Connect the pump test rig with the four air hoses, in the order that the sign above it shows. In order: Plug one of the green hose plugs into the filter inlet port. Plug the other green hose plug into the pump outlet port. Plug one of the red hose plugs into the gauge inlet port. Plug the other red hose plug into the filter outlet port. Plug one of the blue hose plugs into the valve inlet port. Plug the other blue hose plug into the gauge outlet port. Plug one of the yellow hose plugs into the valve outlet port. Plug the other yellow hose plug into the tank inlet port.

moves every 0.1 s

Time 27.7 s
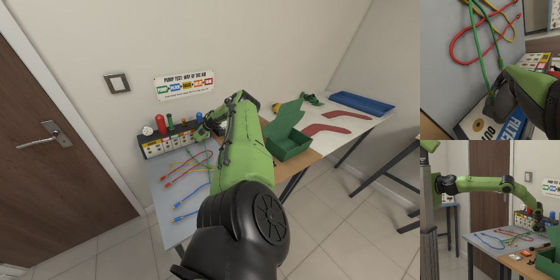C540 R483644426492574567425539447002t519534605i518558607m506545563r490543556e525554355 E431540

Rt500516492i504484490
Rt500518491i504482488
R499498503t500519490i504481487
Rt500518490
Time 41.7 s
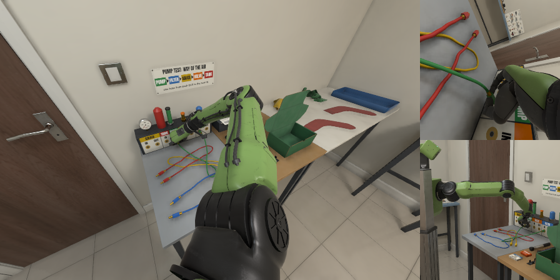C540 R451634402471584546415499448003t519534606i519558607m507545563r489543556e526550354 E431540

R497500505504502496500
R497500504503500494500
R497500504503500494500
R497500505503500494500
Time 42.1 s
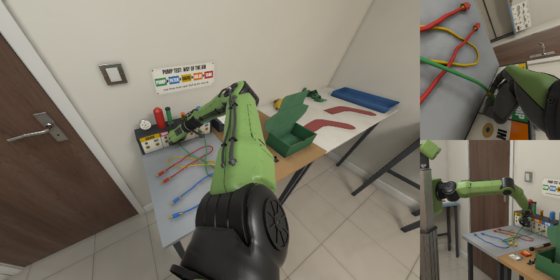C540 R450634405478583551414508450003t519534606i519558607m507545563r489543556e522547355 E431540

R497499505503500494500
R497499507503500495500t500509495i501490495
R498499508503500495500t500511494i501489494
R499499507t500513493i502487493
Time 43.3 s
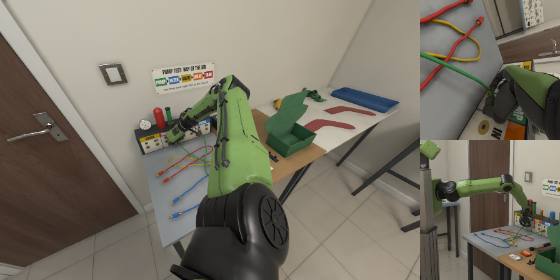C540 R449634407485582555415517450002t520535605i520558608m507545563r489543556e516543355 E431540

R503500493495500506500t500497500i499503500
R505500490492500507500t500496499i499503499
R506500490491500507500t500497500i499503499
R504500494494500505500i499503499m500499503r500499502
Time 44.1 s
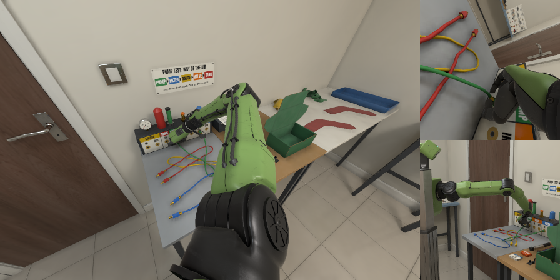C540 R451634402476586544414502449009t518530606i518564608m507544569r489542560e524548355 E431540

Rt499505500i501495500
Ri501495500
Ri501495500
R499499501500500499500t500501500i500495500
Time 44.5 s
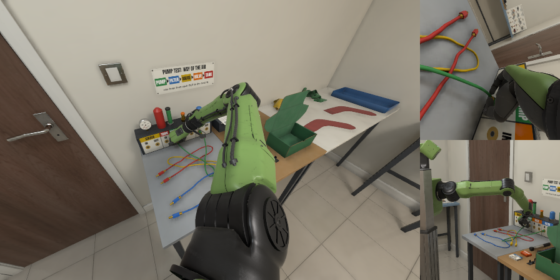C540 R451634402476586544414502449002t517535606i519559608m507544574r490540566e524548355 E431540

R499499502501500497500t500501500i500495500
R498499504502500496500t500502500i500495500
R498499505503500496500t500501499i500497498
R498499505502500496500t501509495i502490494m500500498r500500498
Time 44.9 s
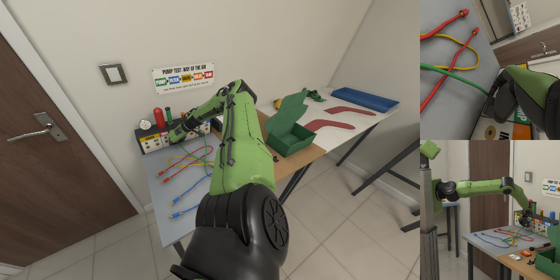C540 R451634403479586546414506449000t518535607i519555609m507544574r490540566e520546355 E431540

R498499507502500496500t501516491i503485490m500500497r500500497
R498499509503500496500t501518490i503484489m500500497r500500497
R498498510503501496500m500500497r500500497
R497497511503501496500i503484490m500500497r500500497
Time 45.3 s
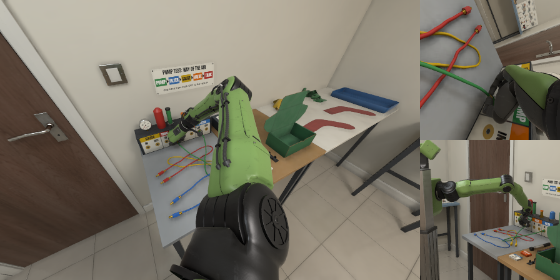C540 R450634405484586548415513449000t520535606i520555607m507544570r490540562e516544356 E431540

R496498512503501496500m500500497r500500497
R496498513504501496500m500500497r500500497
R497498515504501497500
R499499513503501498500m500500497r500501498
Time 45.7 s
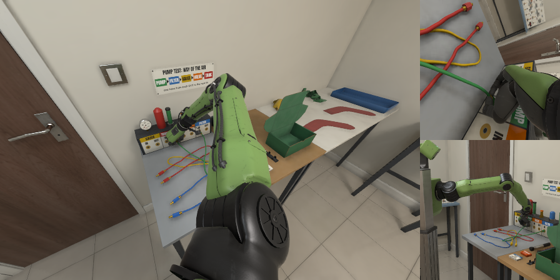C540 R449634406488586550416519449000t520535606i519554607m507544567r490541559e511542356 E431540

hold
R500498513m500500497r500501498
R501498510500501503500
R502498506498502505500
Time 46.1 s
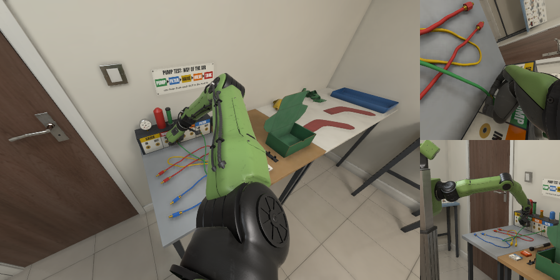C540 R449634406488585551416519449000t520535606i519555607m507544563r490542556e512542356 E431540

R503499503497502506500m500501499r499502499
R503499500497501506500
R503500499498500505500
hold
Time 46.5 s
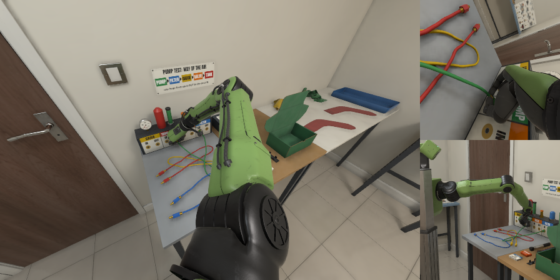C540 R450634404482586548415511449000t518536607i519555608m507545563r489544555e518545355 E431540

Rt501517489i504482488
hold
hold
R500499500t501511493i503489492m500499503r501499503
R500497500t500500497i500501497m500498507r500499505
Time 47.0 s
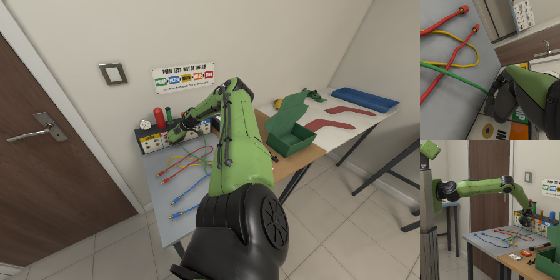C540 R450634404482586547415510449000t518536607i518555609m507544564r490543557e518545355 E431540

R501494499498498502500t499492500i499510499m499500508r501497507
R502491498496497503500t499490501i499512500m499500507r500499506
R503489497495496504500i499510501m500500505r500499505
R503488495494494505500t500497500i500503500r500499503
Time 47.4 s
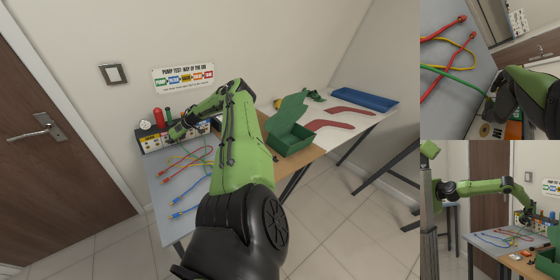C540 R451630403476588541417503444013t517527607i518567608m506543573r490541565e520545355 E431540

R503485492493491506500m500500502r500499502
R503481488492488506500i500499500
R502476481493481507500
R500471474495475508500
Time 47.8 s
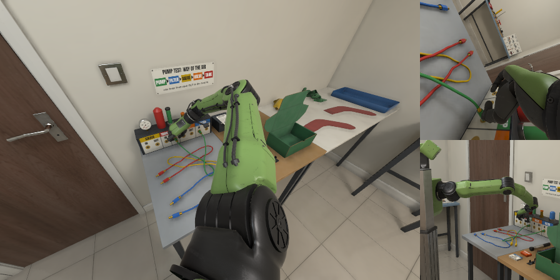C540 R451621396460588525432489427013t518527606i518566608m506543574r490540566e523546355 E431540

R497470468498470508500
R495472466501468506500
R492474465504467506500
R490475465505468506500
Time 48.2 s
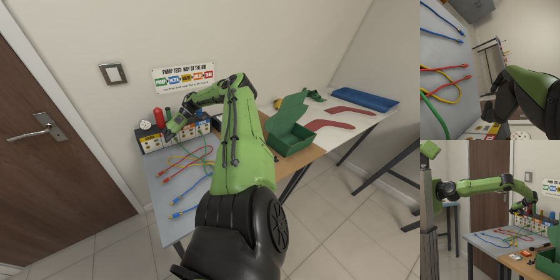C540 R449611383446584507467487406013t518527606i518566608m506543574r490540566e520542354 E431540

R489476464505468506500
R490477465505468506500
R490478466505469507500
R490479467504470507500
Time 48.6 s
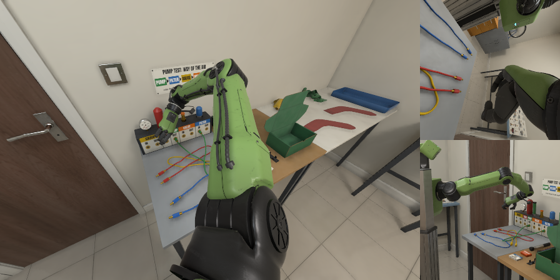C540 R444600366439578483520495402013t518527606i518566608m506543574r490540566e511533353 E431540

R492482472503475506500
R494486479502481504500
R497493488501490502500
R499498496500496501500
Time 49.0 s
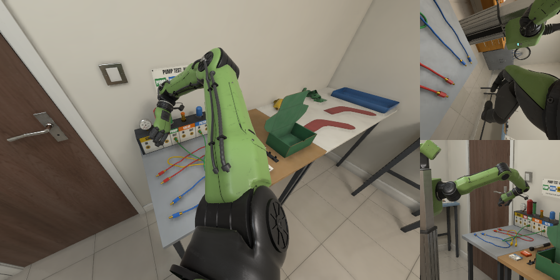C540 R441595358441575471542499409013t518527606i518566608m506543574r490540566e504526351 E431540

hold
hold
hold
R500499500
R500501500
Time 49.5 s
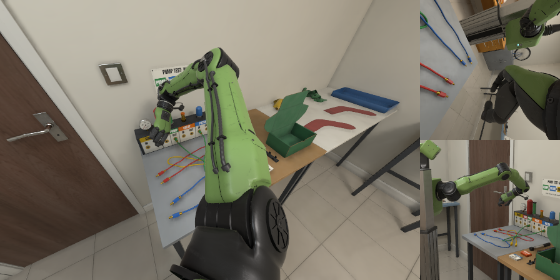C540 R442595358441575471542499409013t518527606i518566608m506543574r490540566e504526350 E431540

R500506500e501506500
R500512500e501513500
R500518500e501519500
R499523500e500522500
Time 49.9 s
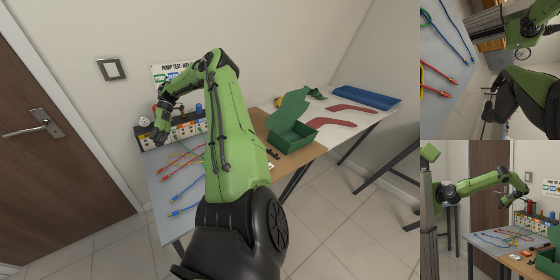C540 R442595358440575471542499409013t518527606i518566608m506543574r490540566e504525350 E431540

R499528500e499524501
R500527500e500524500
R500525500e500523500
R499522500e500522500
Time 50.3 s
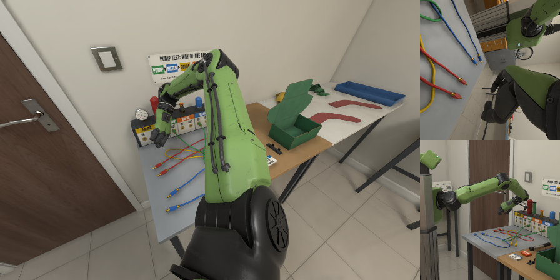C540 R442596358440575471542499409013t518527606i518566608m506543574r490540566e504526351 E431540

R499523500e500522500
R499522500e500522500
R500522500e500522500
R500522500e500522500
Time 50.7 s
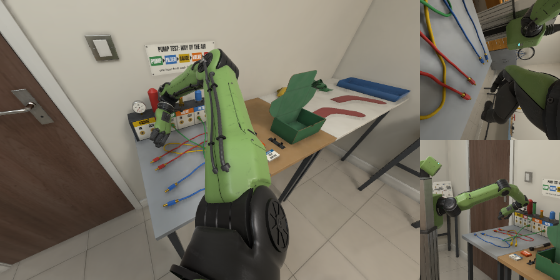C540 R442596358441575471542499409013t518527606i518566608m506543574r490540566e504526351 E431540

R500522500e500522500
R499522500e500522500
R499522500e500522500
R499520500e501522500
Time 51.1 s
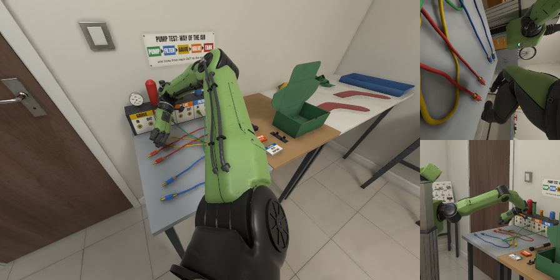C540 R442596358440575471542499409013t518527606i518566608m506543574r490540566e504526351 E431540

R500515500e501519499
R500508500e501511500
hold
hold
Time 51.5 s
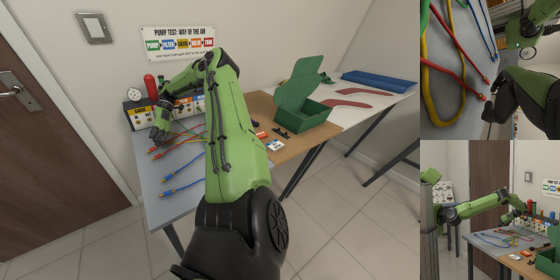C540 R442594358440575471542499409013t518527606i518566608m506543574r490540566e504526350 E431540

R498500491501494501500
R495500483501487502500
R494500483503482501500
R494500490503480498500
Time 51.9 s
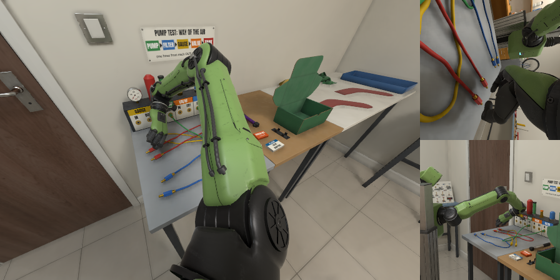C540 R440594353446575462559502419013t518527606i518566608m506543574r490540566e498524349 E431540

R495500500503484495500
R496500506503489493500
R498500506
R500500502501498498500
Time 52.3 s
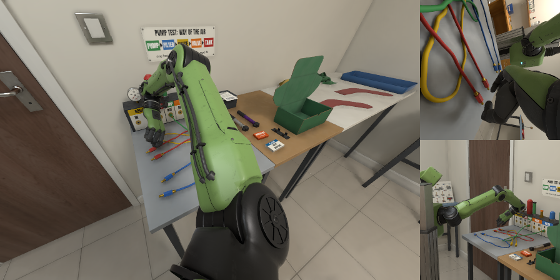C540 R439594354457580458570500428013t518527606i518566608m506543574r490540566e486524345 E431540

hold
R500500500500500500500
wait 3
R500501500
hold
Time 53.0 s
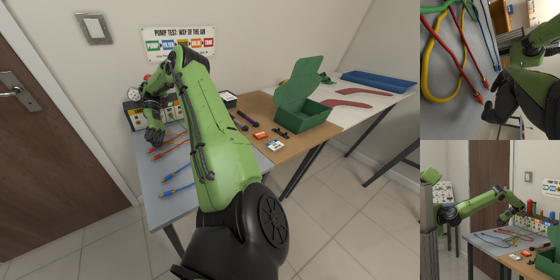C540 R439594354457580458570499429013t518527606i518566608m506543574r490540566e485524345 E431540

hold
hold
R500506500500499500500
R500512501500498500500
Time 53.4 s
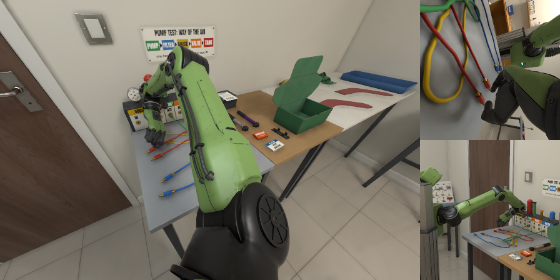C540 R439596354458580457571499429013t518527606i518566608m506543574r490540566e485524346 E431540

R500514501501498500500
R500512500
R500509499
R500508500501499499500
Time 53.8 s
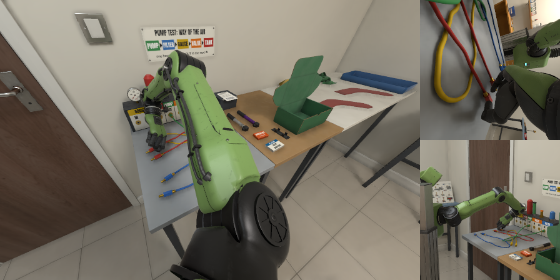C540 R439601354459580457572500430013t518527606i518566608m506543574r490540566e483527346 E431540

R500507500
R499506500
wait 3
R500500500
Rt500504500i500496500
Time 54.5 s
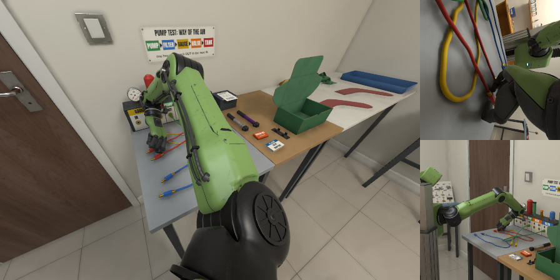C540 R439603354460581458572500431013t518527606i518566608m506543574r490540566e482528346 E431540

Rt500505500i500495500
Ri500495500
Ri501495500
Rt500502500i501495500
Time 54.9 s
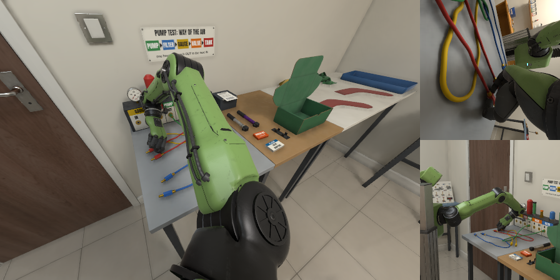C540 R439603354459581458572500431006t518531606i518562608m506543574r490540566e482528346 E431540

Rt500501500i500497500
Rt501505497i501493496m500500498r500500499
Rt502514492i503487491m500500497r500500497
Rt502516490i504484489m500500497
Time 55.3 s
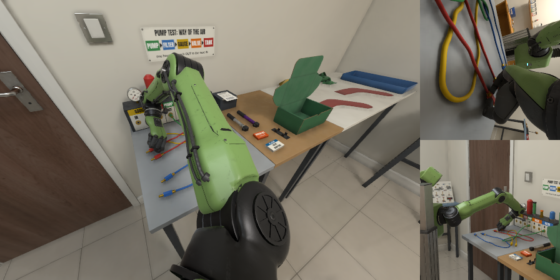C540 R439603354459581458572500431004t518532606i519558608m506543573r490540565e482528346 E431540

Rt501511494i500489494m500500497r500500497
R500500500500501500500t501510496i499490496m500500497r500500497
R500492499500504502500t500508497i501492497m500500497
R500484499500509504500m500500497r500500497
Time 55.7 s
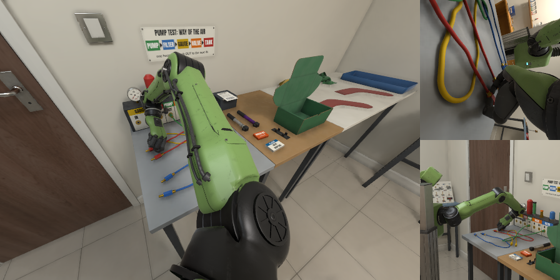C540 R439602354458581459570500429002t519534606i519558607m506544569r490540561e484527346 E431540

R500478499500513504500i501491496m500500497
R499477501499517504500m500500497r500501497
R495478504499523503500
R491480508499528502500t500509495m500501497r500501498
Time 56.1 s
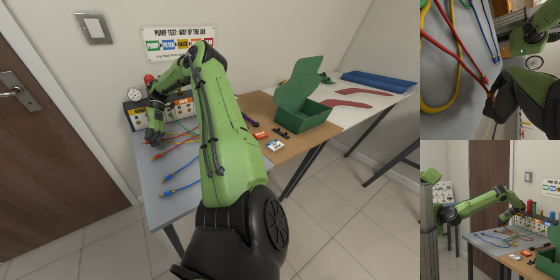C540 R438593355444578471550504414002t518534606i518558608m506544565r490541558e498522348 E431540

R487484511499532500500
R484489514498533498500
R483493516496533497500r500501499
R484495517494533497500t500511494i502489494
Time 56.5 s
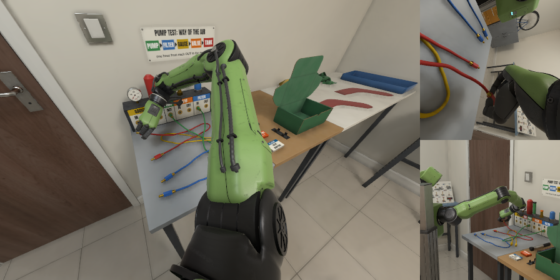C540 R431588362438579497505500400003t518534606i518558608m506545563r490542556e510522349 E431540

R484496517493533498500t501513493i503488493r500501499
R483497518492533498500t501515491i503486491
R483500519492533498500t501517490i501484490
R483502519492532499500t503518489i498483489
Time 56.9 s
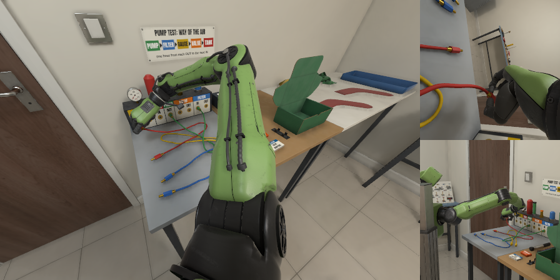C540 R425587369444581515463491408002t517534606i522557608m506545563r490543555e515524350 E431540

R485504518493530500500t504519488i502481488
R487507517494527500500
R490510514497522499500
R492511511499517499500
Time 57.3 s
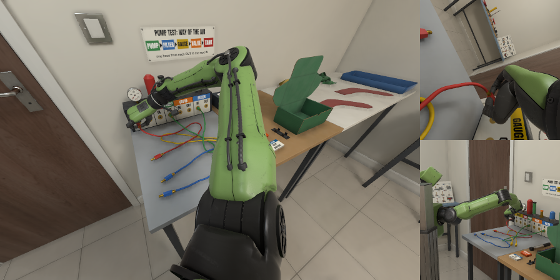C540 R419590378455585529426484434002t519534606i519557608m506545563r490543555e516525350 E431540

R494511509501513498500t501517489i504483489
R495511507502510498500t500513492i502487492m500501499r500501499
R497506504t500508495i502491495m500501498
R499502501501502500500t500508496m500501499
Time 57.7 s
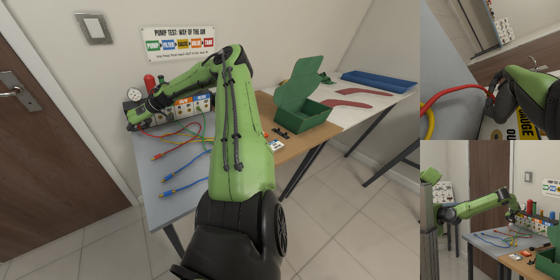C540 R417594381462585537417486446002t518534606i522557608m506545562r490544555e513524350 E431540

Rr500500501
Ri500491495m500500501
hold
R499499502499501496500
